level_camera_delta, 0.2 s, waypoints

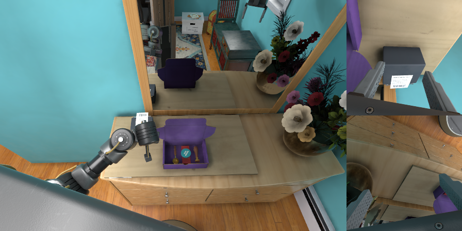R 569 515 120, -20 92 33, -80 3 -59, 110. L -137 682 400, -22 88 43, -97 -24 -2, 63. Base. Head 16 52. Camera 1584, 0 79 62, 100 0 0

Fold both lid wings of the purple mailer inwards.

R465562564524483490500 L500500500500500500500 B500500500
